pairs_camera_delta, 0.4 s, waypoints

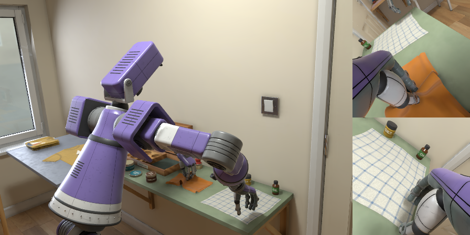R 276 373 1223, 6 97 24, 75 -21 63, 44, tips 15 17 125, 21 76 125, 4 76 125, -12 77 122. L 59 316 1580, 6 97 25, -71 -13 69, 0, tips 16 -38 125, 21 -52 126, 4 -53 126, -13 -47 122. Base. Camera 730, -6 -97 -24

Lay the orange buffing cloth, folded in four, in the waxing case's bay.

R: position x=+0 y=+0 z=+0 grip=+1 thumb thumb_x=+0 thumb_y=+0 thumb_z=+0 index index_x=+0 index_y=+0 index_z=+0 middle middle_x=+1 middle_y=-1 middle_z=+0 ring ring_x=+0 ring_y=+0 ring_z=+0 | L: position x=-3 y=-48 z=-13 rotation rx=-0.1 ry=+0.0 rz=+0.0 thumb thumb_x=+1 thumb_y=-15 thumb_z=-5 index index_x=-1 index_y=+9 index_z=-4 middle middle_x=+0 middle_y=+5 middle_z=-2 ring ring_x=+0 ring_y=+0 ring_z=+0 | base forward=+0 left=+0 turn_left=+0.0
